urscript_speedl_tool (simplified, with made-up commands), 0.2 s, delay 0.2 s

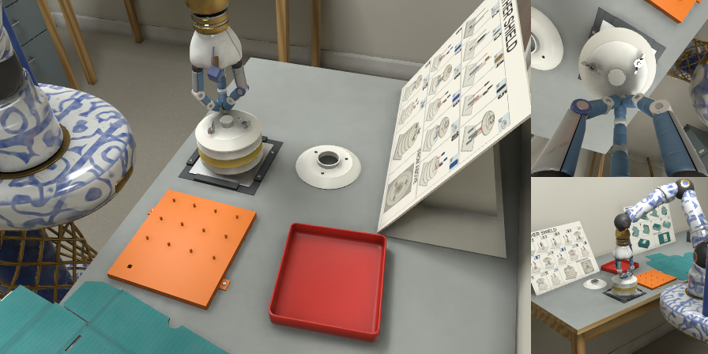R -105 507 730, 1 100 0, -90 1 43, 0, tips 0 -7 145, 8 8 144, -4 4 145. Base. Camera 614, -4 69 72, 100 6 0

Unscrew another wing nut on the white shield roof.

speedl(in_tool([-0.003, 0.001, -0.035, 0.00, 0.00, 0.19]), a=5)
rq_move(216)
set_thumb([0.000, -0.034, 0.007])
set_index([0.026, 0.016, 0.006])
set_middle([-0.036, 0.020, 0.008])
set_base([0.000, 0.000, 0.00])
